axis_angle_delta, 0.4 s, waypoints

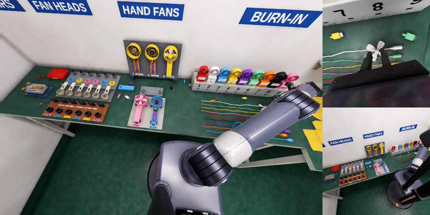R 511 -529 45, 20 4 -98, 17 -99 0, 26. Base. Camera 7 159 743, 49 6 -87, 11 -99 0

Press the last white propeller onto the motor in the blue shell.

position: -0.1 0.0 -1.7
base: 0.1 0.0 0.0
